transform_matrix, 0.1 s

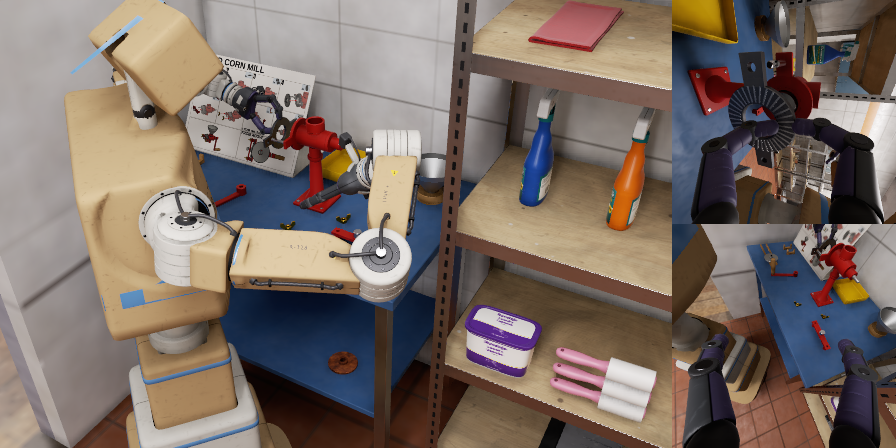R 355 -28 336, -18 76 -63, 96 28 7, 126, tips 0 -74 146, 0 74 147. L 392 520 217, 60 -74 -31, 21 -23 95, 13, tips 0 16 130, 0 -13 130. Base. Camera -43 -1180 1104, 27 78 -57, 94 -34 -2
right matrix: -0.229 0.956 -0.181 0.355 0.590 0.285 0.755 -0.028 0.774 0.066 -0.630 0.336; gripper: 0.126; thumb: 0.000 -0.074 0.146; index: 0.000 0.074 0.147
left matrix: 0.771 0.209 0.602 0.392 0.637 -0.232 -0.735 0.520 -0.014 0.950 -0.312 0.217; gripper: 0.013; thumb: 0.000 0.016 0.130; index: 0.000 -0.013 0.130
base: 0.000 0.000 0.000

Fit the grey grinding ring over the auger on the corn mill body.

right matrix: -0.230 0.956 -0.181 0.355 0.590 0.284 0.756 -0.029 0.774 0.067 -0.629 0.336
left matrix: 0.760 0.218 0.613 0.396 0.650 -0.245 -0.719 0.517 -0.007 0.945 -0.328 0.229; gripper: 0.000; thumb: 0.000 0.003 0.123; index: 0.000 0.013 0.108
